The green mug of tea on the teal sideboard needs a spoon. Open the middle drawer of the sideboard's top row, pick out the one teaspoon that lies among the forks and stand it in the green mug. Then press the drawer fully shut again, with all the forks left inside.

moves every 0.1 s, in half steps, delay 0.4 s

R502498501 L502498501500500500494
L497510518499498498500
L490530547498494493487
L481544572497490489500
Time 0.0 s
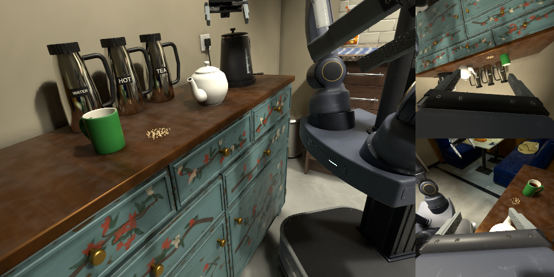C525 R516497458498557418400495499110e595469501 L541513329442557559420473447110e630467349

L479550581496488484488
L477554587494488484500
L477554587494488484493
L478554585494488484500
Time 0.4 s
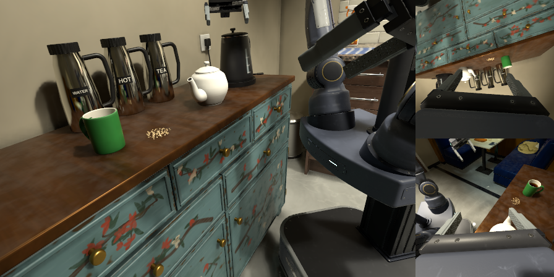C525 R516497458498557418400495499110e595469501 L539517336443559556420475445097e632467350

L477556587496486484492
L478554585495486486500
L480554586496488484493
L478556585494488484500
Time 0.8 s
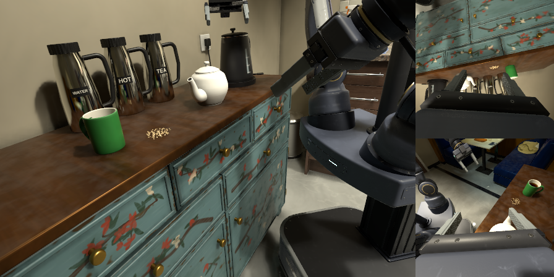C525 R516497458498557418400495499110e595469501 L533529355446569549423483439083e636468352

L476558583494486484491
L477560581496486483500
L477564579496486483495
L476560568495488486500
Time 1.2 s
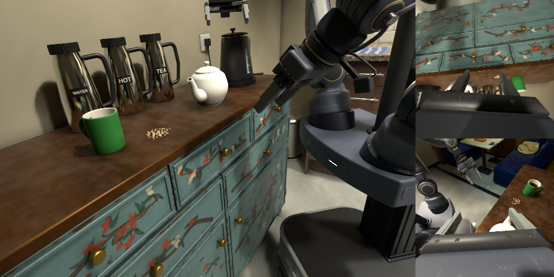C525 R516497458498557418400495499110e595469501 L528542374450577541427489432068e631468348

L480552553497490489500
L485548544498492491500e433502536
L481554541498492493500e439494567
L476568545496492493500e428498587
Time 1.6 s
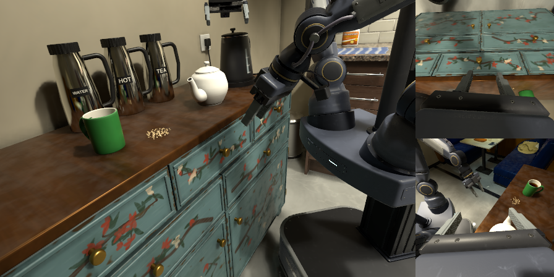C525 R516497458498557418400495499110e595469501 L521557393458585532434496425054e606471340

L472578542496494493496e423508588
L475574531498494493500e431514575
L483554518499496496500e451514553
L494524507501498498500
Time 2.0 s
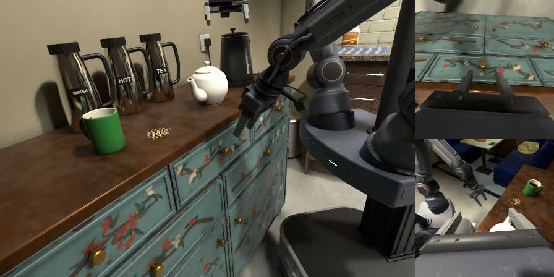C525 R516497458498557418400495499110e595469501 L517568402461588529438498422054e595471347

L500504500
hold
hold
hold
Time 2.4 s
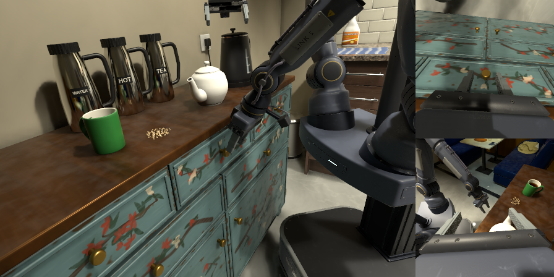C525 R516497458498557418400495499110e595469501 L512583408465590526441500419050e580474364

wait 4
L502498499
hold
hold
L490510506500500500497
L478522513500500500496e473514526
L476526512e471516534
L479524511e474514528
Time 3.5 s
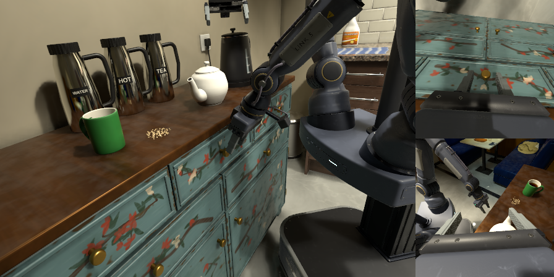C525 R516497458498557418400495499110e595469501 L512582408465590526441500419050e580474363

L483524510e475514526
L487522509e477514523
L494512507
hold
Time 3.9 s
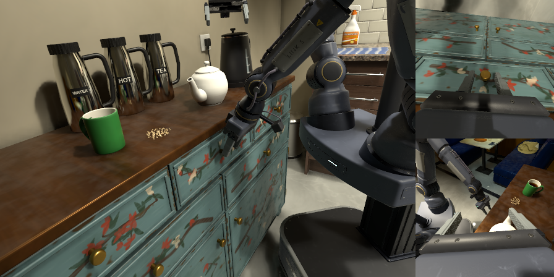C525 R516497458498557418400495499110e595469501 L508586410465590526441500419046e575476368

hold
L502498499499500502460
L502498499499500502460
L502498499500500500460
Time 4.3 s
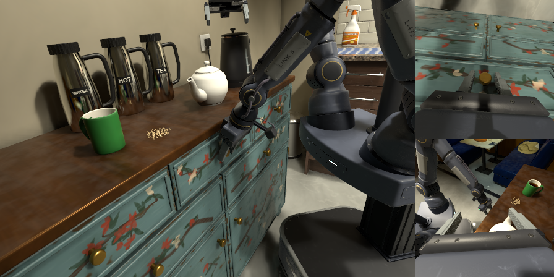C525 R516497458498557418400495499110e595469501 L505591412465590526441500419046e571479372

hold
hold
hold
hold
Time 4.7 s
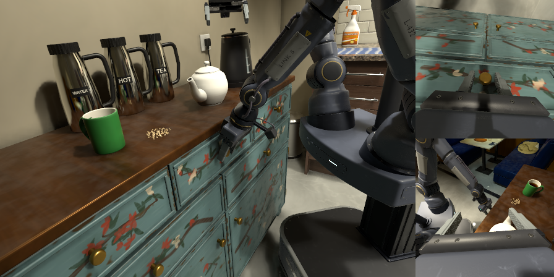C525 R516497458498557418400495499110e595469501 L505591412464590526441500419046e571479372

hold
L501498498500500500462
hold
hold
hold
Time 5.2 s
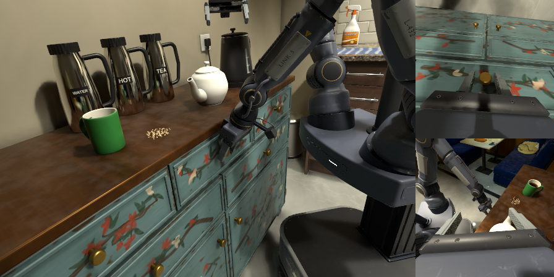C525 R516497458498557418400495499110e595469501 L505591412465590526441500419031e571479372

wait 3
L522498487
L542498472e523486483
L563498456e535478478
L573498449e540478467
L577500443e543480455
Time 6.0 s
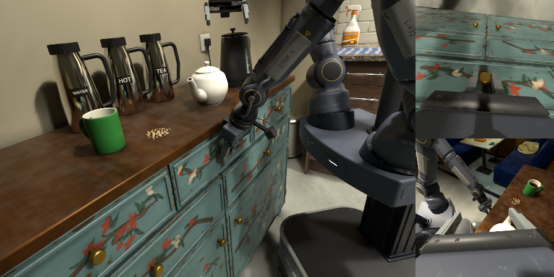C525 R516497458498557418400495499110e595469501 L505591412464590526441500419028e572478372

L579500444
L579500442
L579500444
L574500447
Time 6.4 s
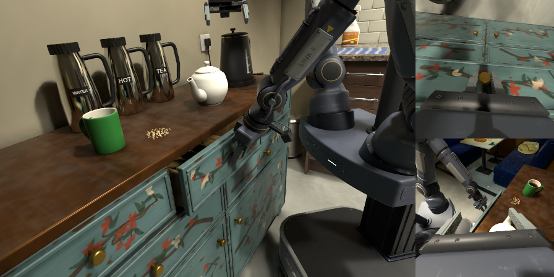C525 R516497458498557418400495499110e595469501 L516591404464590526441499419028e578475367

L569500450
L561500458
L545500470
L525500484
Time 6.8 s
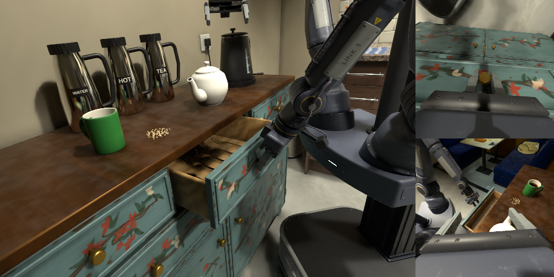C525 R516497458498557418400495499110e595469501 L532591392464590526441499419028e588471357

hold
L504500499
hold
L504500501501500498519
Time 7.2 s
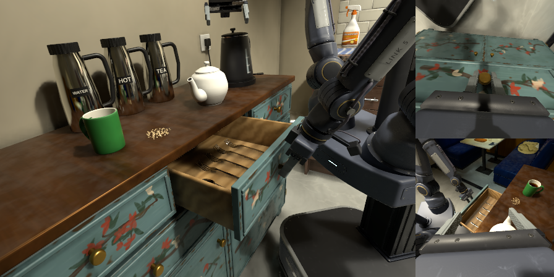C525 R516497458498557418400495499110e595469501 L544591383464590526441499420028e599470348

hold
hold
hold
L500498500
hold
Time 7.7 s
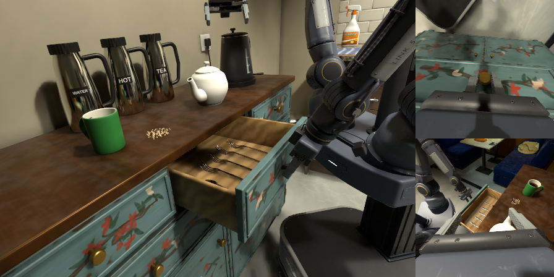C525 R516497458498557418400495499110e595469501 L545591382464590526441499420028e599470348

L501494498
L508468494499500498500
L512438487495500495500
L507420479492500490500
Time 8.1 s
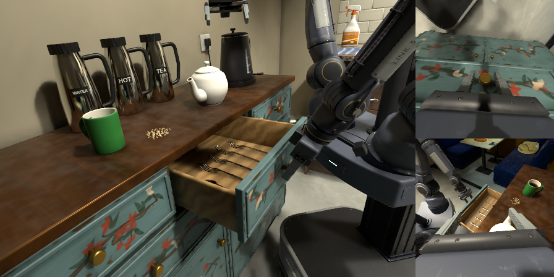C525 R516497458498557418400495499110e595469501 L545591382465590526441500420047e599470348

L493412469489500485497
L469422469486500482500
L442436477485500479493
L420464491486500482500
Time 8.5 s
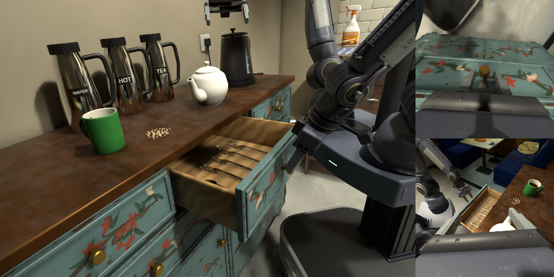C525 R516497458498557418400495499110e595469501 L547582380468592524440500420047e609468348

R502500501 L408490505488500484488e395502547
L404506510489500487500
L404510512490500489497
L416508511492500492500
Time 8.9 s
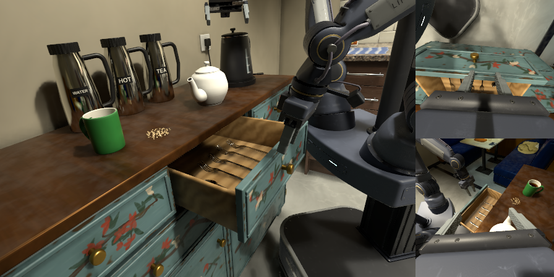C525 R516497458498557418400495499110e595469501 L535566375482597514440500420040e610467351

L434506508493500494500
L464502503
L489500501500500500500
hold
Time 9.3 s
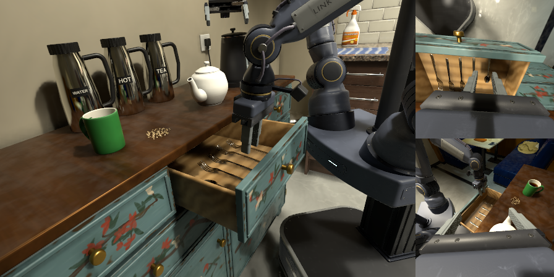C525 R516497458498557418400495499110e595469501 L515568377492599506440500420032e587471361

hold
L501528498501500502497
L500558500
L498574499501498502500
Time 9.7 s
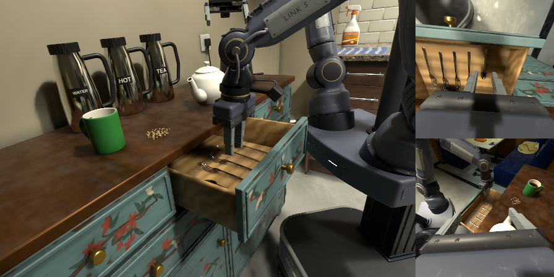C525 R516497458498557418400495499110e595469501 L510568378493600505440500420032e582473363

L500580500
L502580499
L501574498
L502562499
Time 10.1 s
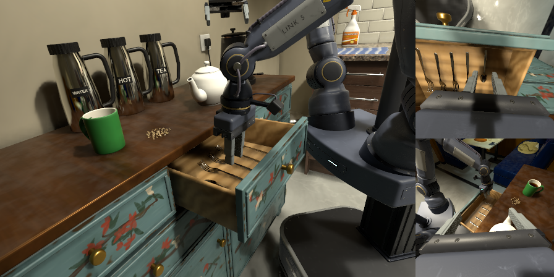C525 R516497458498557418400495499110e595469501 L509577378493600506440500420031e579474363

L502548501
L502536501
L502528501
L502516499
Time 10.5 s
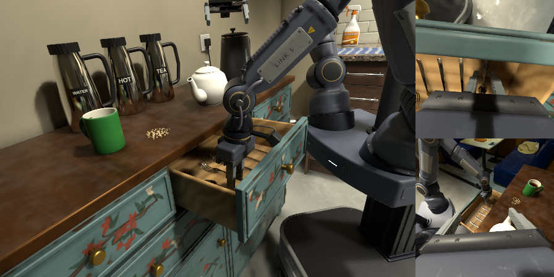C525 R516497458498557418400495499110e595469501 L509596378492600506441500419029e568481366

hold
hold
L501500498500500500471
hold
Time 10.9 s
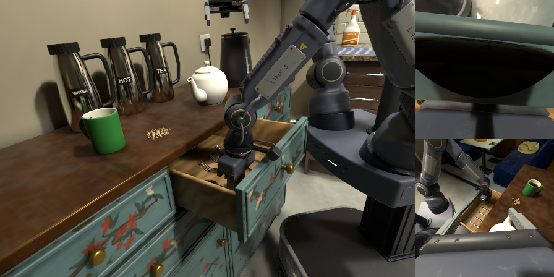C525 R516497458498557418400495499110e595469501 L509602378492599506441500419029e565484367

hold
hold
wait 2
L502500499
hold
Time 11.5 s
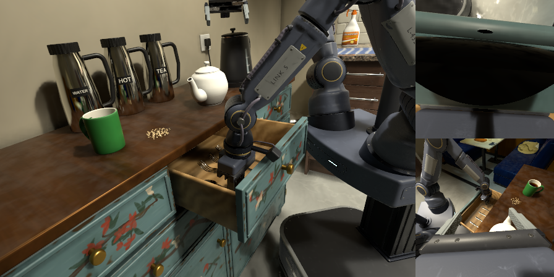C525 R516497458498557418400495499110e595469501 L509602378492599506441500419012e564484366

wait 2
L502478499
L502452499e526478488
L505428497
L508416494
L515410489
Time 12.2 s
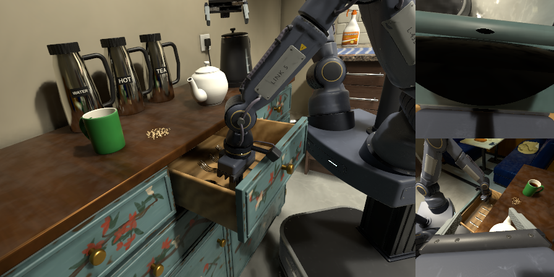C525 R516497458498557418400495499110e595469501 L509602378492599506441500419007e565484366

L522410485
L520414487
L513416489
L507432496
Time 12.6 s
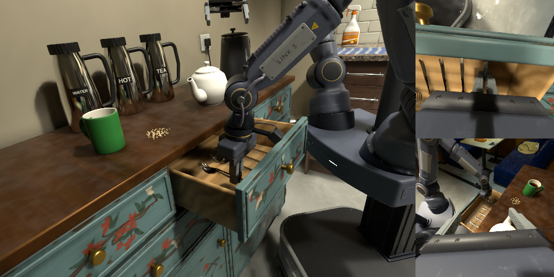C525 R516497458498557418400495499110e595469501 L510585377491599506441500419007e577476363

L504448499
L501474498
L501492498
hold
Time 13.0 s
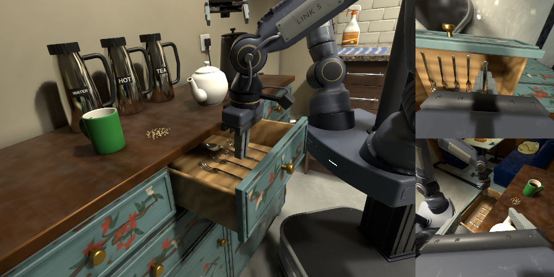C525 R516497458498557418400495499110e595469501 L514569375491599506441500419007e586471361

hold
L490480489491512504500
L479458478482524506500
L473450476478528505500
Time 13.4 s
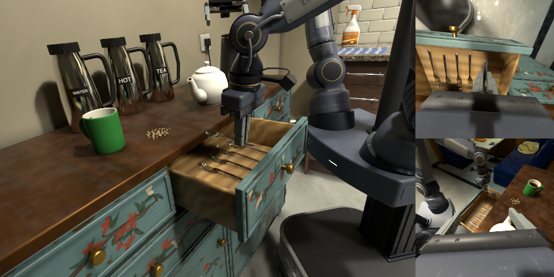C525 R516497458498557418400495499110e595469501 L514562374492599506441500419007e589470360

L471452476476530504500
L467454477476530506500
L466454479476528506500
L463454482476528506500
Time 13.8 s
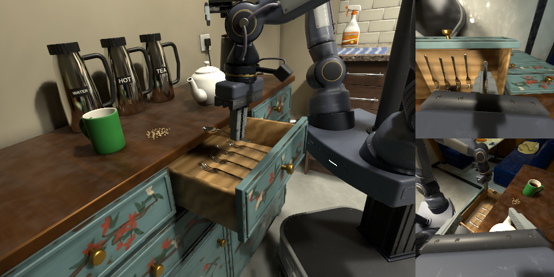C525 R516497458498557418400495499110e595469501 L511556371490599498432492427007e589470360

L459456483476530506500
L458460485476530504500
L458460487476528504500
L455460488476528506500
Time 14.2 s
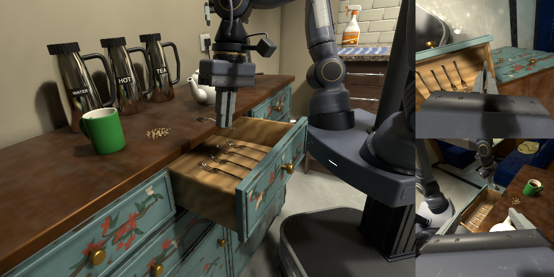C525 R516497458498557418400495499110e595469501 L503546366484597483418477447007e588470363

L457460491478528507500
L456462493478530507500
L452464494476530506500
L451468498476528506500
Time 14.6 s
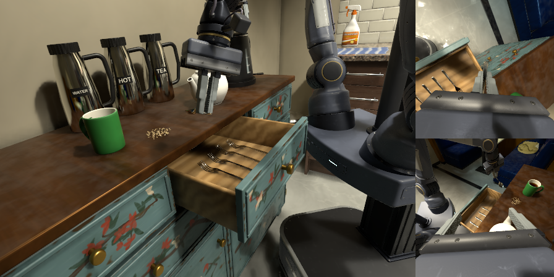C525 R516497458498557418400495499110e595469501 L492536363474591469409466475007e583472367

L452466500476530506500
L454468502478530507500
L451468504478528507500
L451472506476528506500
